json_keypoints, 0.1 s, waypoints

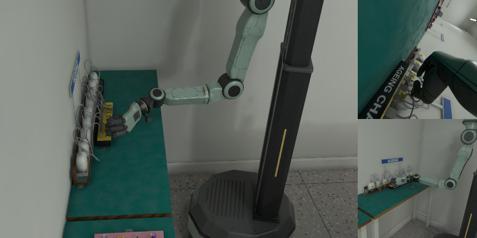R 641 336 76, 95 23 -22, -24 97 1, 5, tips 22 39 128, 24 74 130, 8 53 89, -14 48 80. Base. Camera 147 1732 1114, 11 -82 -56, -99 -15 4
{"arm": {"points": [527.4, 308.0, 102.4, 644.0, 323.8, 75.7, 638.0, 348.4, 75.8], "thumb": [22.1, 38.8, 128.4], "index": [24.0, 73.9, 130.4], "middle": [8.0, 52.5, 89.3], "ring": [-13.6, 48.1, 79.9]}, "base": [0.0, 0.0, 0.000]}

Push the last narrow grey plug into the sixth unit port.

{"arm": {"points": [533.1, 309.4, 99.9, 650.1, 324.2, 73.7, 643.8, 349.9, 73.7], "thumb": [22.1, 38.9, 128.4], "index": [24.1, 74.3, 130.1], "middle": [8.1, 52.4, 89.8], "ring": [-13.6, 48.1, 80.0]}, "base": [1.0, 0.0, 0.000]}
